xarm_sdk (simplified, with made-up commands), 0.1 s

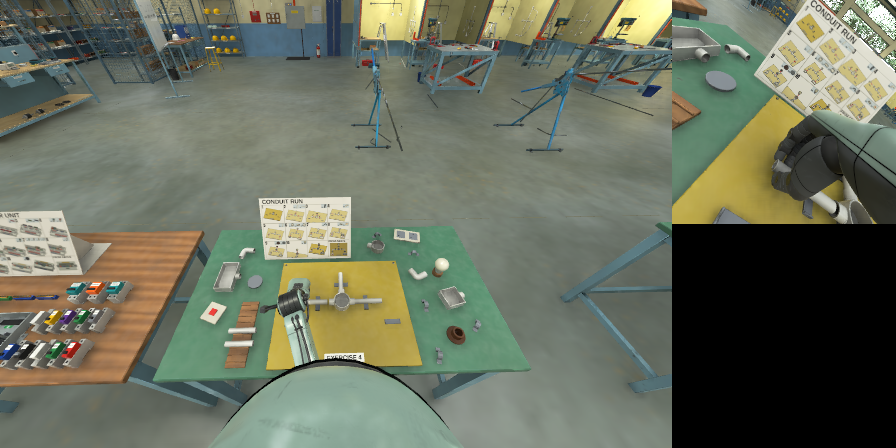R 535 152 28, 0 0 -100, 100 3 0, 15, tips 19 39 149, 30 73 150, 8 73 150, -13 52 67. Base. Head 0 45. Camera 112 0 891, 71 0 -71, 0 -100 0
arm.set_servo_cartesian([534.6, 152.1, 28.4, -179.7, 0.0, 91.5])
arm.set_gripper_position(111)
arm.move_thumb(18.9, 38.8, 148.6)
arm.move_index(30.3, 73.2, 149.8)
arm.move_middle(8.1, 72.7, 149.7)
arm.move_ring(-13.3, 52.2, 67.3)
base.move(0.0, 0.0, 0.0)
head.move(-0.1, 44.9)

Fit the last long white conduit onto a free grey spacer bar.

arm.set_servo_cartesian([534.3, 151.2, 25.6, -179.9, 0.2, 91.4])
arm.set_gripper_position(1)
arm.move_thumb(19.4, 49.8, 145.6)
arm.move_index(29.8, 67.5, 148.7)
arm.move_middle(7.8, 66.7, 147.0)
arm.move_ring(-13.3, 52.3, 67.3)
